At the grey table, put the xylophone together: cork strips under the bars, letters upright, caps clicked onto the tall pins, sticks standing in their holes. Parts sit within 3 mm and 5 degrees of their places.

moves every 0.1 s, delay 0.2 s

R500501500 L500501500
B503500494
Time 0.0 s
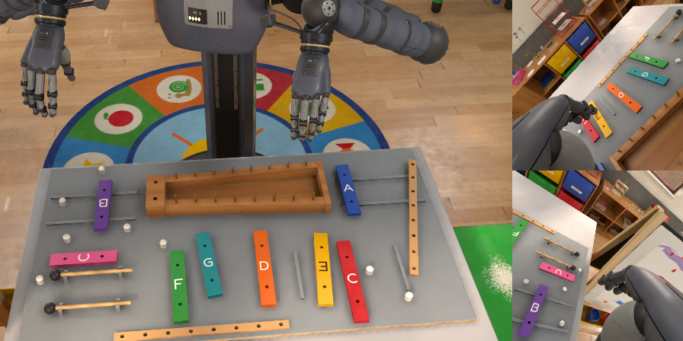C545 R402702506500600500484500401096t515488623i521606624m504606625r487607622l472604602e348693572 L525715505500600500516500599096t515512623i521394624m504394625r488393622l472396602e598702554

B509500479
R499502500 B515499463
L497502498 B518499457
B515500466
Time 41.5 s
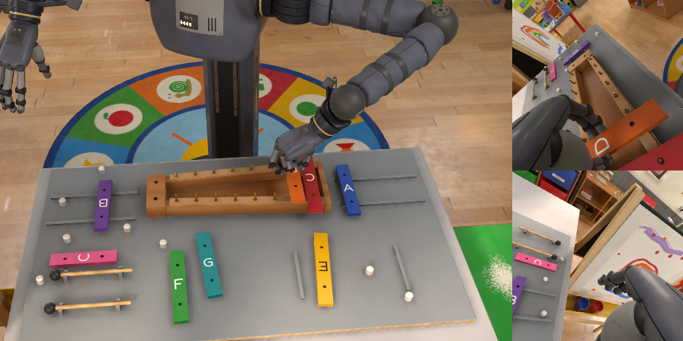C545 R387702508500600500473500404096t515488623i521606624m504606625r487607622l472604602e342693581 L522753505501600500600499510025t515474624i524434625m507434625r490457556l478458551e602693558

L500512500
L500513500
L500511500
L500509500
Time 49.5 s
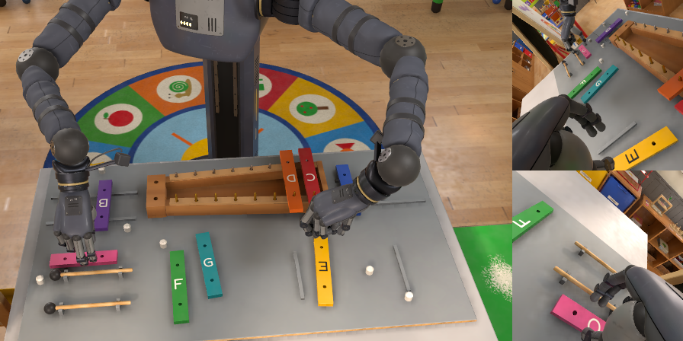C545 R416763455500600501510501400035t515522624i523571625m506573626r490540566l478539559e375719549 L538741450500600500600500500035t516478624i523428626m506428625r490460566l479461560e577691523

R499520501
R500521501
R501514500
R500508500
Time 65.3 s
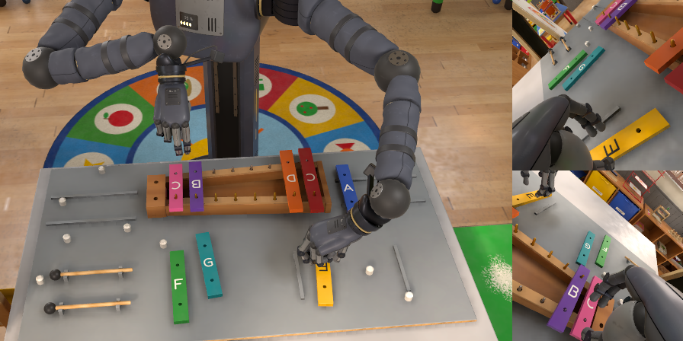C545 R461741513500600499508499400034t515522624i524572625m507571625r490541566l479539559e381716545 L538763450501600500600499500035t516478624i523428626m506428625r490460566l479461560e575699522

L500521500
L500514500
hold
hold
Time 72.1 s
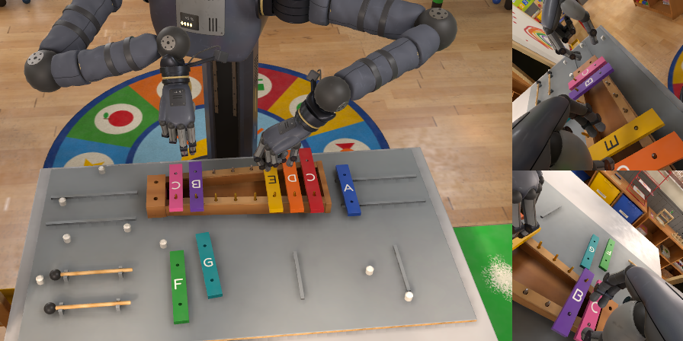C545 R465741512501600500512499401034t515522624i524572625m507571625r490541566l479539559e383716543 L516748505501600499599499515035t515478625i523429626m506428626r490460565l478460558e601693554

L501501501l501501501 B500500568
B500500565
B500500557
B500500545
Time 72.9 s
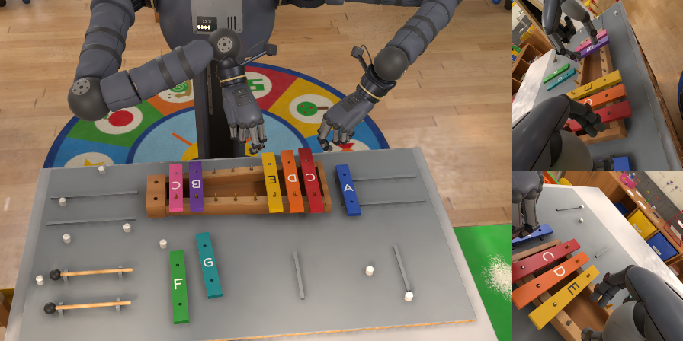C545 R499741515500600500542500409034t515522624i524572625m507571625r490541566l479539559e412716517 L550749524501600499590499544035t515478625i523429626m506428626r490460566l479461560e615693597

hold
hold
R499500500
R490495497 L501502498500502500500
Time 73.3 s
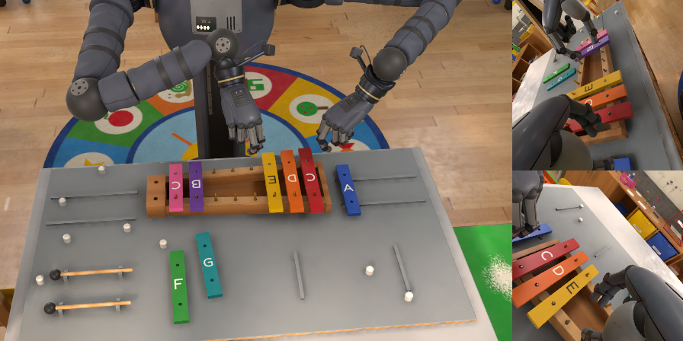C545 R498741514500600500542499409034t515522624i524572625m507571625r490541566l479539559e412716517 L549749523501600500590499544035t515478625i523429626m506428626r490460566l479461560e615693597

R479490492 L502504495500504500500
R462492485 L502505494500505500500
R449496480 L503505494500505500500
R441500478 L503504494500505500500
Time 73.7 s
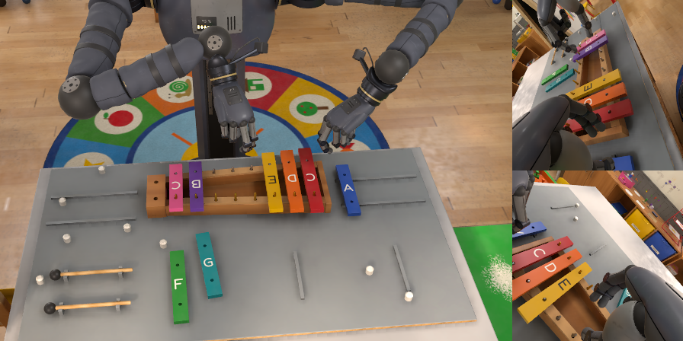C545 R494739513500600500542499409034t515522624i524572625m507571625r490541566l479539559e408715518 L550749522501600500591499541035t515478625i523429626m506428626r490460566l479461560e614693596

R439501477e436493527 L503504494500505500500
R438501477 L504507493500506500500
R439501477 L506510491500508500500
R439502477 L506511489500509500500
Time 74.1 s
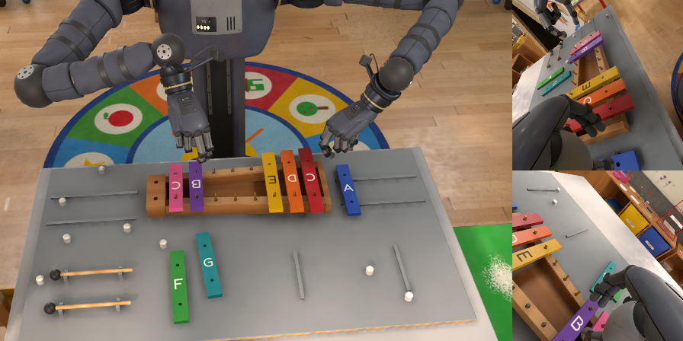C545 R471738503501600500542499409034t515522624i524572625m507571625r490541566l479539559e382714526 L551751520501600500594499534035t515478625i523429626m506428626r490460566l479461560e614694593

R439502476 L506511489500509500500
R439502476 L506511490500508501500
R439501477 L506511490500508500500
R439501477 L504509493500506500500
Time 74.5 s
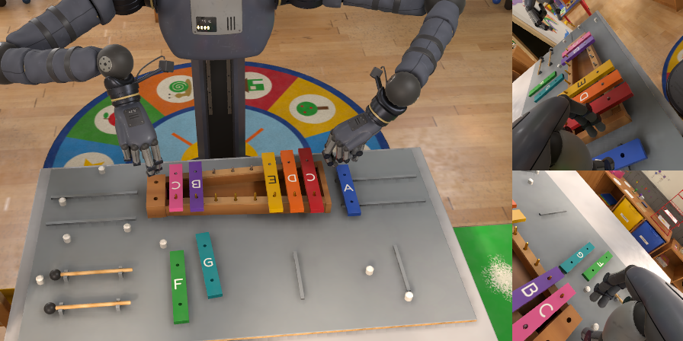C545 R445738493501600500542499409034t515522624i524572625m507571625r490541566l479539559e360711542 L553755515501600500597500522035t515478625i523429626m506428626r490460566l479461560e613695587

R440502477e480486530 L502508496500504500500
R441503478e486487523 L502508497500502500500
R445504479e489490519 L502508497500502500500
R458507484 L502508497500503500500
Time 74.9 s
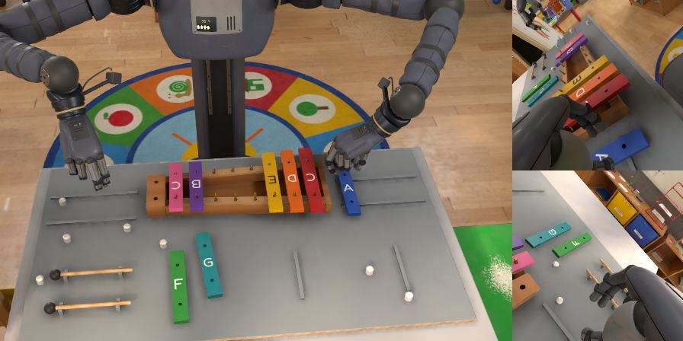C545 R416738482501600500542500409034t515522624i524572625m507571625r490541566l479539559e349706557 L555759512500600500599500513035t515478625i523429626m506428626r490460566l479461560e612696582

R474510490500500501500 L502506497
R488508495 L501505498500501500500
hold
hold
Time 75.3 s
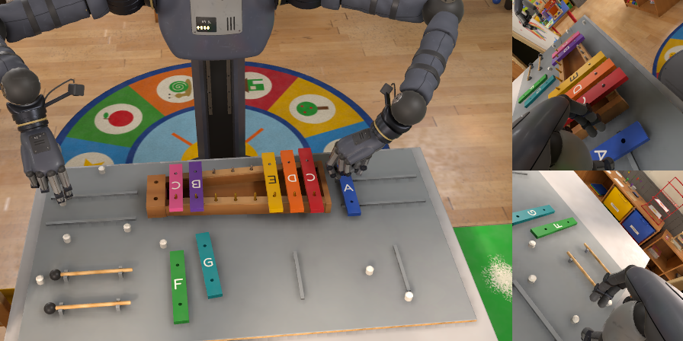C545 R400741476500600500542500409034t515522624i524572625m507571625r490541566l479539559e345703563 L556761511500600500599500510035t515478625i523429626m506428626r490460566l479461560e611697580

hold
L500510500
L500520500
L500521500
L501514500
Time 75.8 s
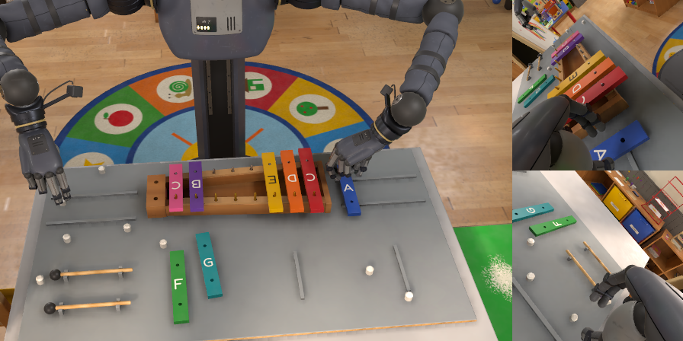C545 R400741475500600500542500409034t515522624i524572625m507571625r490541566l479539559e345703563 L556763511500600500600500510035t515478625i523429626m506428626r490460566l479461560e611698580

L500507500
hold
hold
hold
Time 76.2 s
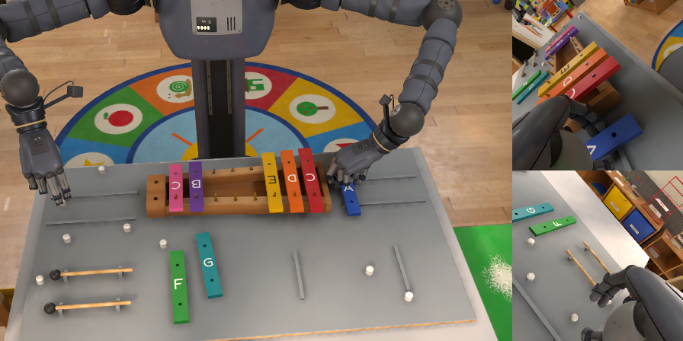C545 R400741475500600500542500409034t515522624i524572625m507571625r490541566l479539559e345703563 L556769511500600500600500510035t515478625i523429626m506428626r490460566l479461560e610700579

Lt500494500i500506500m500506500
hold
Lt500494500i500506500m500506500
Lt500498499i500502499m500501499
Lt501490498i500505499m500504498r500500499l500499499
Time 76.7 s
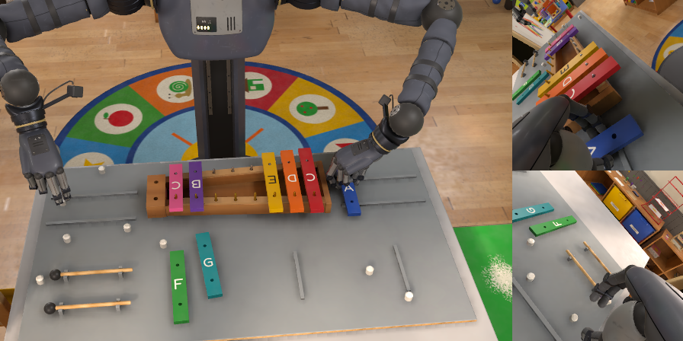C545 R400741475500600500542500409034t515522624i524572625m507571625r490541566l479539559e345703563 L556769511500600500600500510027t515475625i524433626m506432626r490460566l479461560e610700579

Lt501482495i499508498m500508497r500500497l500500497
Lt502477493i499511497m500510496l501500497
Lr500500497l501500497
L500494500t502478493i498512496m499512495r500500497l501499497
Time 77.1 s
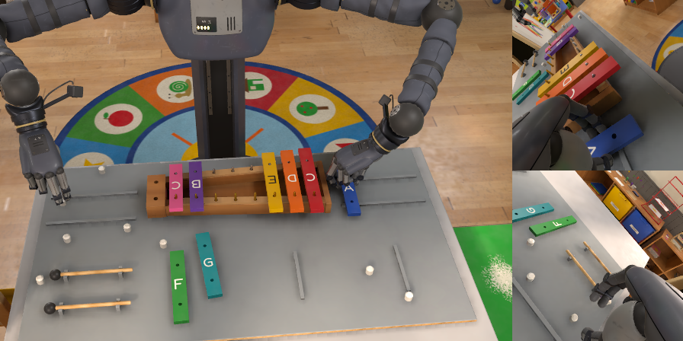C545 R400741475500600500542500409034t515522624i524572625m507571625r490541566l479539559e345703563 L556769511500600500600500510025t515474624i524434626m506433625r490460564l479461558e610700579

L499481500500499500500m499512496e502491504
L492471498500491500500r500500497l500500498e503486506
L481467497500477500500m500511496r500500497l500500498
L473473496500469500500
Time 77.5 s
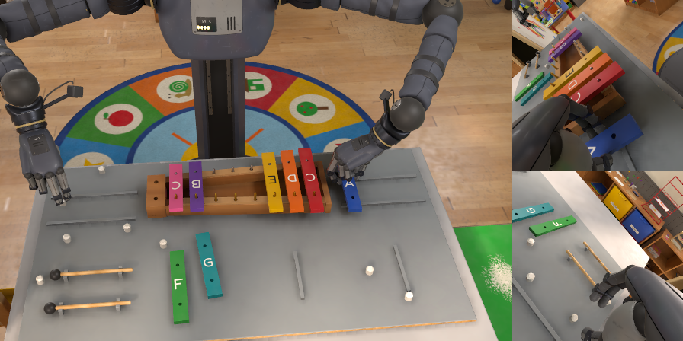C545 R400741475500600500542500409034t515522624i524572625m507571625r490541566l479539559e345703563 L556763511500600500599500512024t515473624i523434625m506434625r491460561l479460555e611698580

L471483495500467500500i499511497r499499498l500499498
L473492495501467500500
L474496495500468500500
L474498495500469500500r500499499l500499499
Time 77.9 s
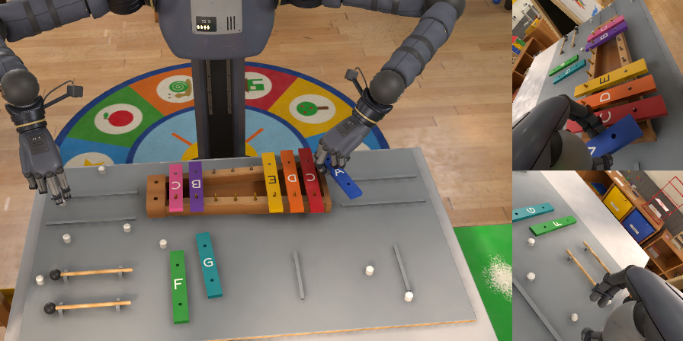C545 R400741476500600500542500409034t515522624i524572625m507571625r490541566l479539559e345703563 L545753509501600500585499553024t515473624i524434625m507434625r490459558l479460553e612694583

L473499495500469501500
L473500495500468500500
L472500494500467500500r500499499
L470499493499464500500
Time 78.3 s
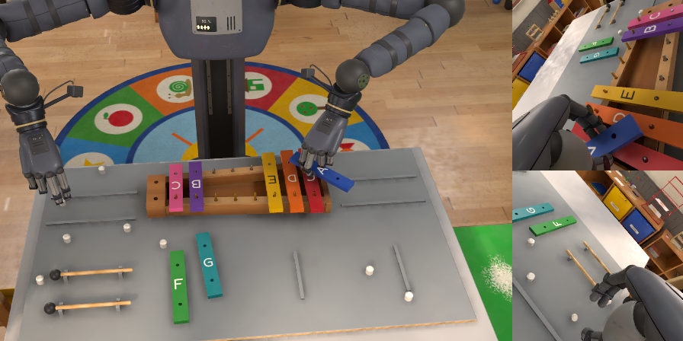C545 R400741475500600500542500409034t515522624i524572625m507571625r490541566l479539559e345703563 L534752507500600501554499584024t515473624i524434625m507434625r490458557l478459552e610693577

L467499493499460500500
L465499493499458500500
L464499493500457500500e443505438
L464499493500457500500e435504443
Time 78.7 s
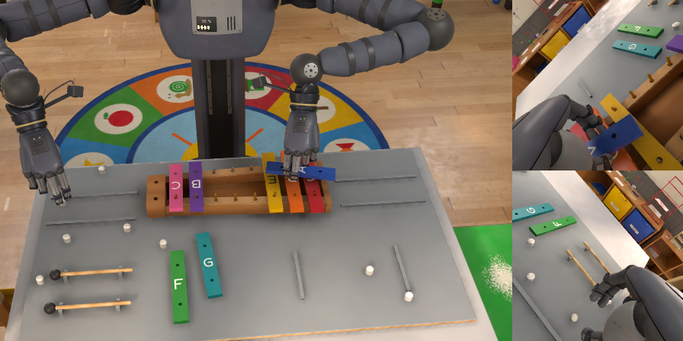C545 R400741475500600500542500409034t515522624i524572625m507571625r490541566l479539559e345703563 L523752504500600500510500599024t515473624i524434625m507434625r490458556l478458551e600696558

L464499493500458500500e430498451
L464500494501458499500e429483459
Re500499500 L465499494501458499500e428472468
L465499493500458499500e431467478
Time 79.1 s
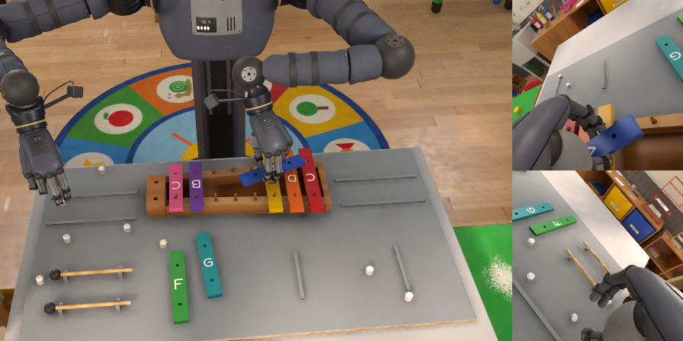C545 R400741475500600500542500409034t515522624i524572625m507571625r490541566l479539559e345704563 L507751501499600500451500587024t515473624i524434625m507434625r490458556l478458551e575698534

L465499493500458500500e431470486
L466500494500458500500e436471494
L466501494499460500500e443495497
L472504494499467500500e459515499
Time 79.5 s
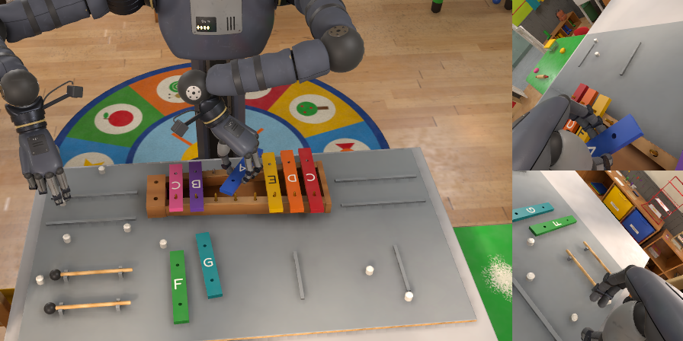C545 R400741475500600500542500409034t515522624i524572625m507571625r490541566l479539559e345704563 L490750498500600501406500535024t515473624i524434625m507434625r490458556l478458551e545686524

L481509496500476501500e474519500
R501501500 L490508498500486501500e487511501
hold
L500501500t503478493r500499499
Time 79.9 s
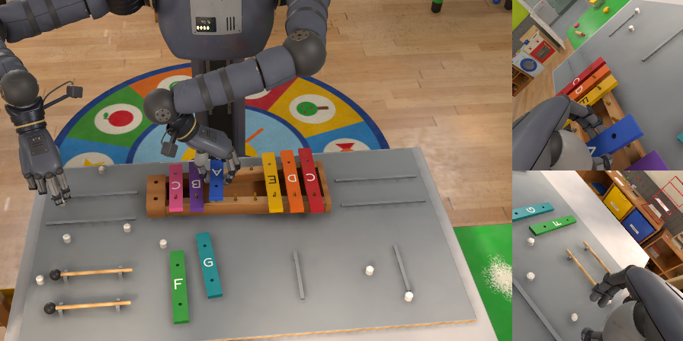C545 R400741475500600500542500409034t515522624i524572625m507571625r490541566l479539559e345704563 L480752495500600500400500492024t515473624i524434625m507434625r490458556l478458551e526689523

hold
hold
hold
L501507500501500500500
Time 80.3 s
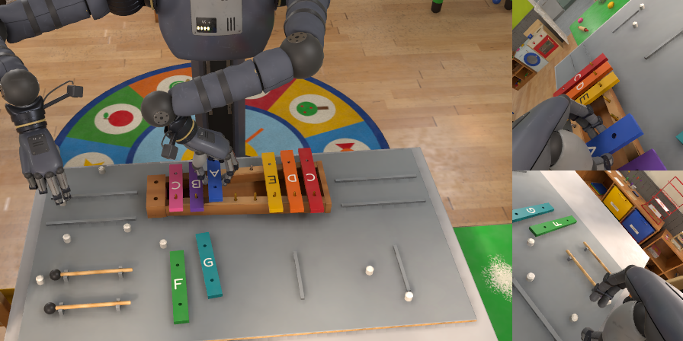C545 R400741475500600500542500409034t515522624i524572625m507571625r490541566l479539559e345704563 L479753495500600500400500490024t516473624i524434625m507434625r490457556l478458551e525690523

L501513500502500500500
L500516500502500499500
L500514500
L500511500
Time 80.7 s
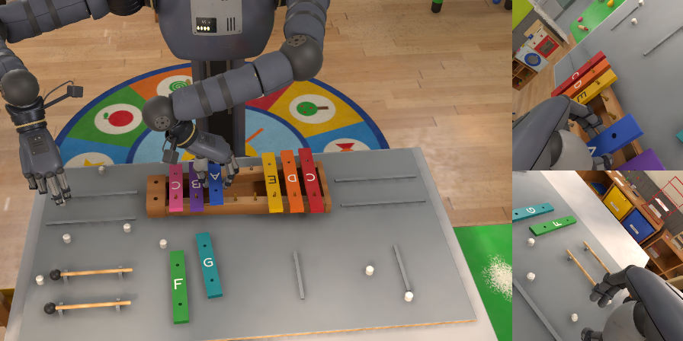C545 R400741475500600500542500409034t515522624i524572625m507571625r490541566l479539559e345704563 L480756495500600502400500490024t516473624i524434625m507434625r490457556l478458551e524692523

L500509500e500509500
Le500505500
hold
hold
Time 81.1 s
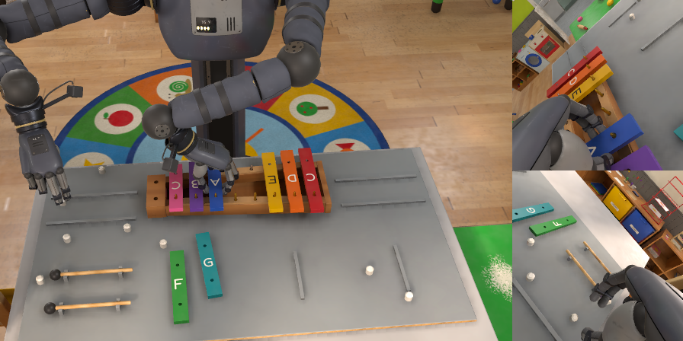C545 R400741475500600500542500409034t515522624i524572625m507571625r490541566l479539559e345704563 L479760495501600502400501490024t516473624i524434625m507434625r490457556l478458551e523695523

hold
Lt502483495i499509498m499508497
L500501500t500494499i500503499m500503499
Lt500501500i500499500m500499500
Lt500502500i500498500m500498500
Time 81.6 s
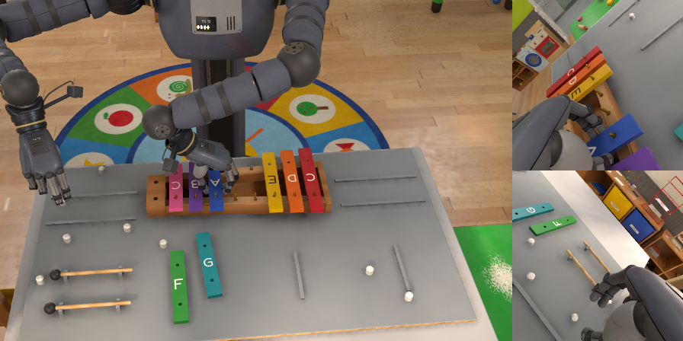C545 R400741475500600500542500409034t515522624i524572625m507571625r490541566l479539559e345703563 L480760495501600502401501490024t516473624i524434626m507434625r490457556l478458551e523696523

Lt500503500i500497500m500497500
Lt500504500i500496500m500496500
Lt500505500
Lt500506500
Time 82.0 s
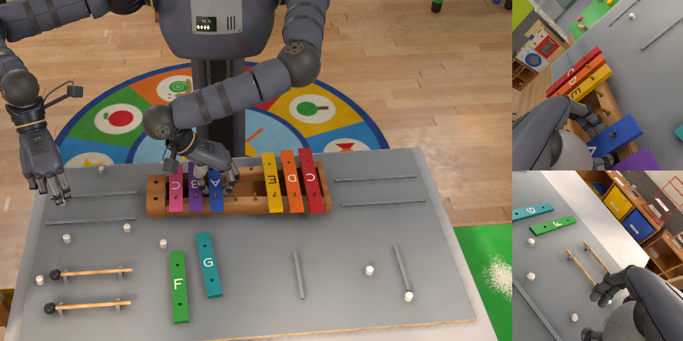C545 R400741475500600500542500409034t515522624i524572625m507571625r490541566l479539559e345703563 L480760495501600502401501490028t516475624i524432626m507432626r490457556l478458551e524696523

Lt500506500
Lt500507501
L499499500t500507501
L501490499t500508501
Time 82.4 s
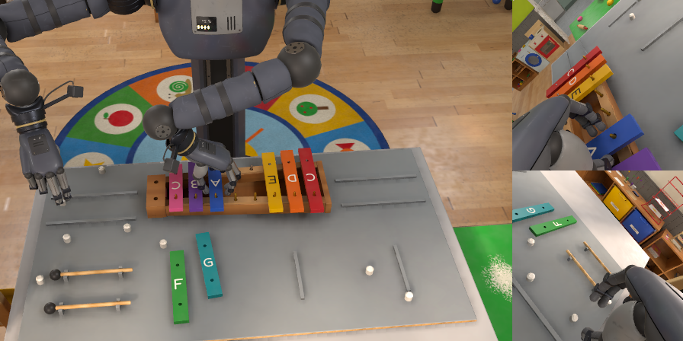C545 R400741475500600500542500409034t515522624i524572625m507571625r490541566l479539559e345703563 L480760495501600502401501490033t516476624i524428626m507428626r490457556l478458551e524696523

L505481496500502501500
L521480486500507500500t500504500r500500501e521478499
R502500500500501500500 L539483476500512500500t500497500r500501502l500501504e533469500
R511498498500506500500 L552488468500516500500r500502506l500501503e538460503
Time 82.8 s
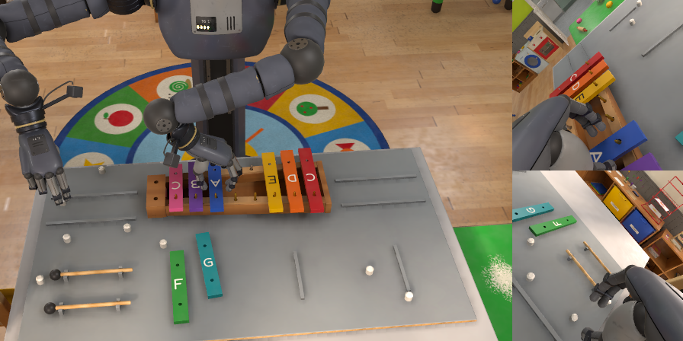C545 R400741475500600500542500409034t515522624i524572625m507571625r490541566l479539559e345703563 L481755494500600502400500493040t516483625i524428626m507428626r490457556l478458551e525693523

R522497495500513500500 L557491465500518500500t499496500r500501504l501502506e541464506
R535502492500522500500 L558492464500519500500r500503504l501501504e543475508
R545509488500530500500 L558492464499519500500r500502504l500500503e545484510
R552514486500535500500 L558492463499519500500l500500502
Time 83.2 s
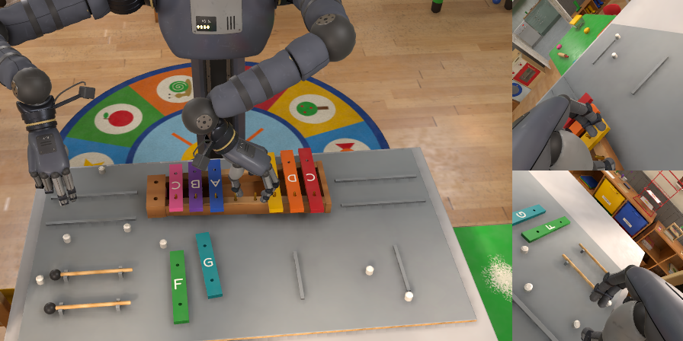C545 R406740474500600500529500404034t515522624i524572625m507571625r490541566l479539559e347704560 L503749481501600502401500516036t515479625i524428626m507428626r490459561l479460556e540680524

R556516485500537500500 L558493463499518500500
R557517485500538501500 L558493464500518500500r500500502
R557517486500538501500 L557492464499519500500r500499501l500500501
R557518486500537500500e577511456 L557492463499519500500r500499501
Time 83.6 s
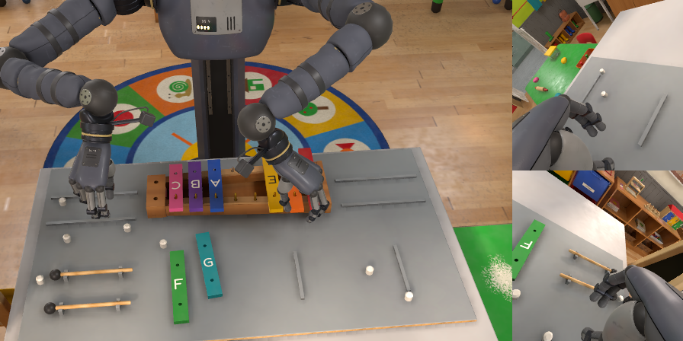C545 R428745468501600500479500402034t515522624i524572625m507571625r490541566l479539559e363713540 L528746465501600501409500542036t515479625i524428626m507428626r490461564l479461559e558676529

R556518486500537500500 L558492464499519501500r500499501
R555518485500537500500 L558492464499519501500
R555519487500536500500e585493480 L556493464499518500500
R549517489500532500500e577480486 L551495467499516500500
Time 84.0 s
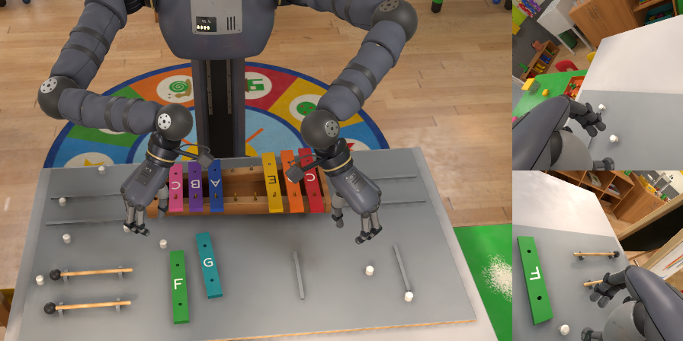C545 R451753462501600500431501428034t515522624i524572625m507571625r490541566l479539559e395719522 L553742450500600501425500566036t515479625i524428626m507428626r490460566l478460559e572677535

R541514489500528500500e570476494 L545496470499515500500
R533515492500523500500e563481502 L538499475499513500500
R524516494499517500500e552485505 L528504481499510500500
R514513496499510500500e534489505 L516507488500506501500
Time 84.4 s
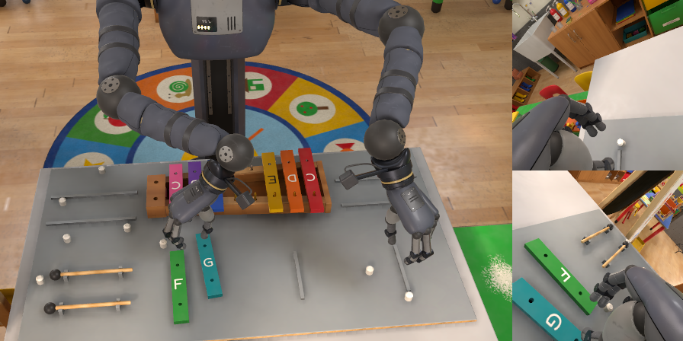C545 R471759458501600501406501465034t515522624i524572625m507571625r490541566l479539559e428713517 L575739437501600500442500582036t515479625i524428626m507428626r490460566l478460559e577681536

Re514495502 L505505495
R500502499500501499500
L498500500
R500501500500500500500
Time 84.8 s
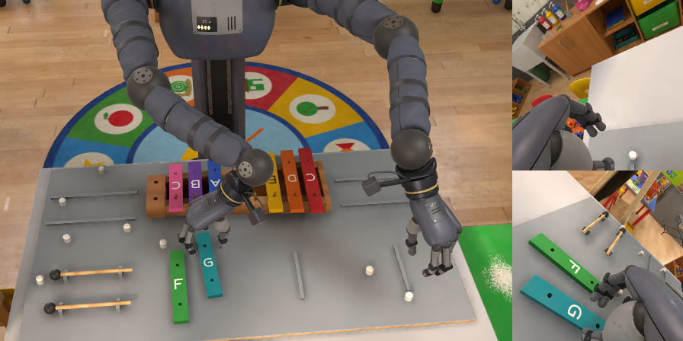C545 R477763457500600500403500477034t515522624i524572625m507571625r490541566l479539559e444709519 L581741433500600501449499586036t515479625i524428626m507428626r490460566l478460559e574686534

R500501500
R500506500
R499516501
R499521501e502503501
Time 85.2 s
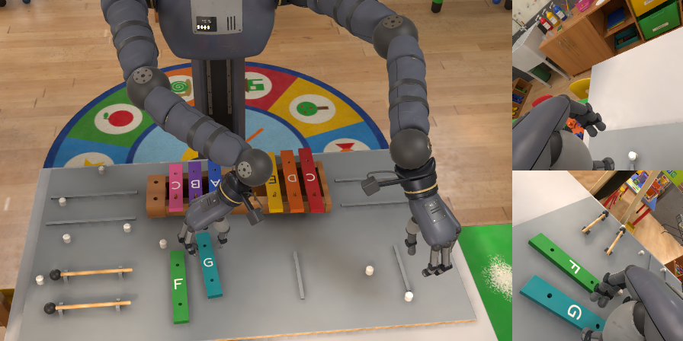C545 R477763456500600500403500477034t515522624i524572625m507571625r490541566l479539559e444709519 L581741433500600500448499586036t515479625i524428626m507428626r490460566l478460559e574686534

R499517501
R500510500
hold
hold
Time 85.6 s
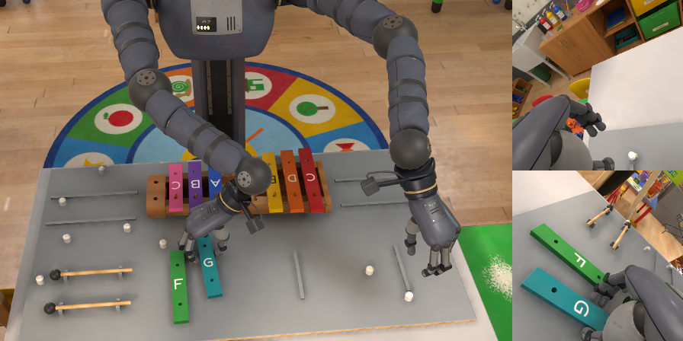C545 R476770457500600500403500477034t515522624i524572625m507571625r490541566l479539559e445711520 L581741433500600500448499586036t515479625i524428626m507428626r490460566l478460559e574686534

hold
hold
Rt500505500i500496500m500495500
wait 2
Rt500501500i500496500
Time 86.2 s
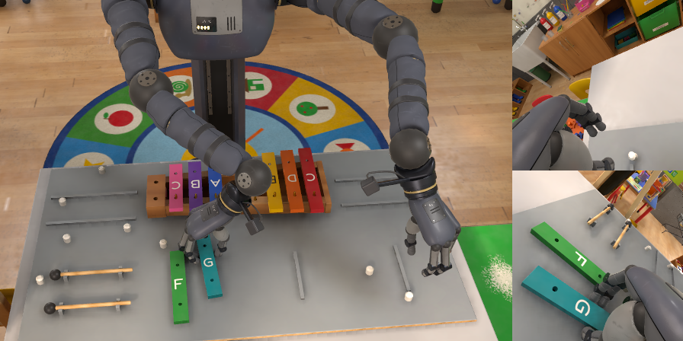C545 R476770457500600500403500477033t515523624i524571625m507571625r490541566l479539559e445712520 L581741433500600500448499586036t515479625i524428626m507428626r490460566l478460559e574686534

Ri500501500m499499500
Rt501508498i499498499m499496498r500500499
Rt502517495i499495498m499492497r500500497l500500498
Rt502522494i499490498m500490496
R500494500t502520494r500500497l501500497
R500482500500499500500m500490497r500500497
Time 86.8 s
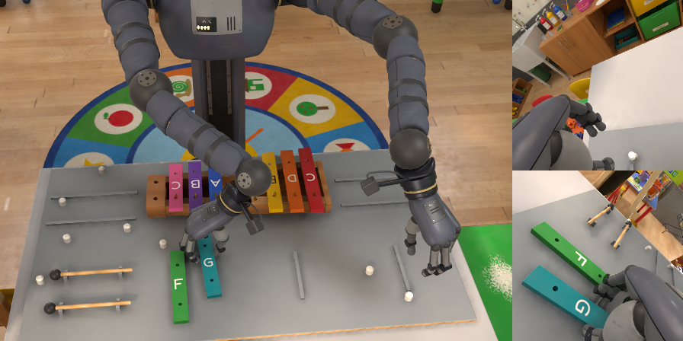C545 R477771457501600500403501477026t515527624i523568625m506567625r490541565l479539559e445712520 L581741433500600500448499586036t515479625i524428626m507428626r490460566l478460559e574686534

R501472503500492500500t501519494l501501498e479482491
R503469509500480500500r500500497l500500498e463480488
R504472514500471500500l500500498e456482489
R505479517500465500500r499500497l500500498e456485492
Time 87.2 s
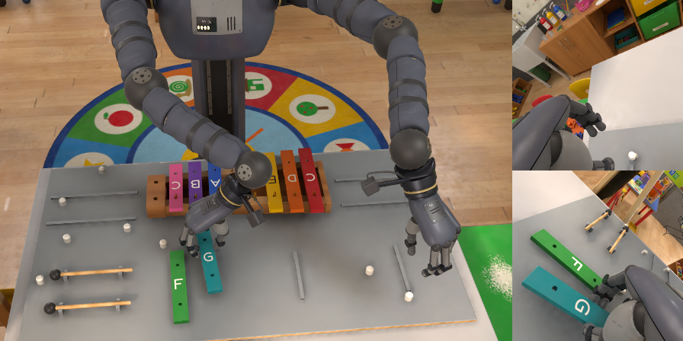C545 R477764457501600500404501473025t515528624i524568625m507567625r491540562l479539556e442708518 L581741433500600501448499586036t515479625i524428626m507428626r490460566l478460559e574686534

R506486518500461500500
R507491519500459500500r500501497l500501498
R507495519501459500500
R507496519501460500500e465491502
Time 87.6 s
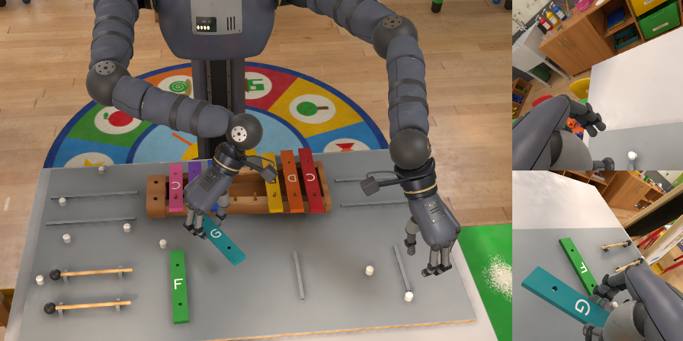C545 R479755463500600500423500436025t515528624i524568625m507567625r490540559l479540554e423702514 L581741433500600501448499586036t515479625i524428626m507428626r490460566l478460559e574686534

R507497519500460500500e466496504
R507497519500460500500r499501499l500501499
R507497518500460500500
R507496518500459500500
